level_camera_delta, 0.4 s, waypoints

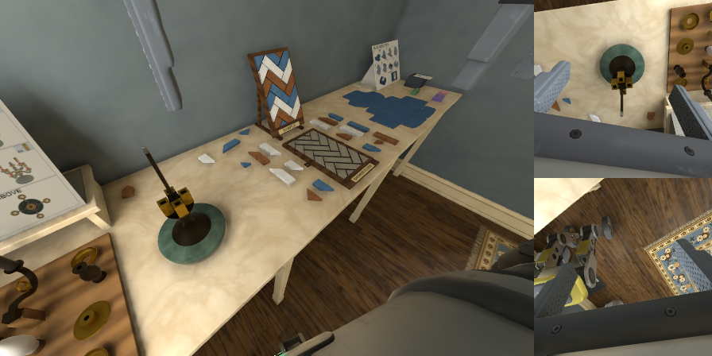R 293 66 252, 0 100 0, 94 0 35, 110. L -130 50 121, 0 100 0, -94 0 -35, 110. Base. Head -20 45. Camera 507, 0 71 70, 100 0 0

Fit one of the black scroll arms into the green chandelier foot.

L484500511502485498500
